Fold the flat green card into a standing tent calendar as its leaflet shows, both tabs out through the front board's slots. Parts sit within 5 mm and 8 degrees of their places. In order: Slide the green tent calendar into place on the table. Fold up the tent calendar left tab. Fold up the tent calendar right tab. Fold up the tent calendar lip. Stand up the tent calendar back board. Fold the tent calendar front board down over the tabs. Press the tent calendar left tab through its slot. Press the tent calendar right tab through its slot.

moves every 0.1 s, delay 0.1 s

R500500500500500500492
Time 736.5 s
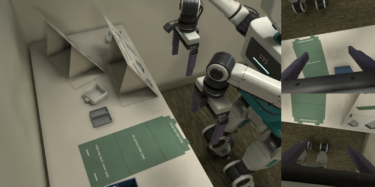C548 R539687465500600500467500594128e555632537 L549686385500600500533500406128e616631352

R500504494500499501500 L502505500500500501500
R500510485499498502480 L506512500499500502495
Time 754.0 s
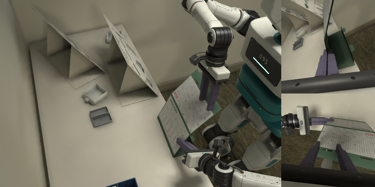C548 R561696415496598481472517595052e551637501 L536736403460547579590535525001e634689330

R526540508503502514500
R519543506502502516500e512489481
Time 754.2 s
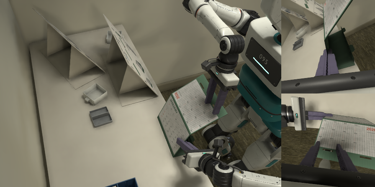C548 R567704417485597483472512595052e552635499 L536736403460547579590535525001e634689330

R511545503502502516500
R503545501502501516500
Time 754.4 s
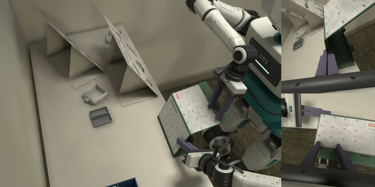C548 R569714418472595485472507596052e555633493 L536736403460547579590535525001e634689330

R497544499501500515500
R491540497500500514500
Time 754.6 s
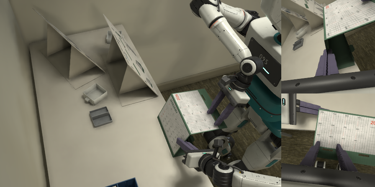C548 R569724418461591486472503596052e558634486 L536736403460547579590535525001e634689330

R487536496499501513500
R485531495498501512500
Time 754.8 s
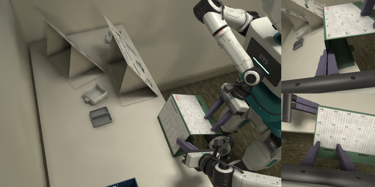C548 R566732417452586486472500596052e560636479 L536736403460547579590535525001e634689330

R483526495497500511500
R482521495497500509500e501516486
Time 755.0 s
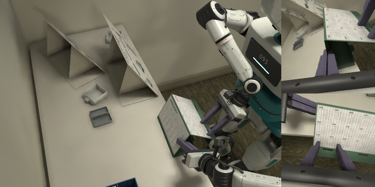C548 R562737416444581484472500596052e562639474 L536736403460547579590535525001e634689330

R482517495497500508500e494521492
R484512495e491520498
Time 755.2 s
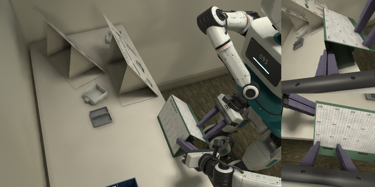C548 R559741415439577483472500596052e561643472 L536736403460547579590535525001e634689330

R487509496e491515502
R490506497e491512504
